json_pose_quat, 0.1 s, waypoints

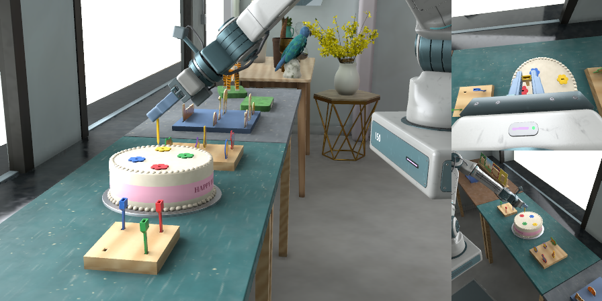R 648 -15 192, 73 -17 -66, -23 -97 -1, 18. Camera 596 1168 429, -7 -96 -26, -100 7 0
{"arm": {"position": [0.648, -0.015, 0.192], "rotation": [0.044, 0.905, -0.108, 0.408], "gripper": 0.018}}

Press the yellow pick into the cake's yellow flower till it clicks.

{"arm": {"position": [0.621, -0.103, 0.192], "rotation": [0.047, 0.910, -0.110, 0.398], "gripper": 0.000}}
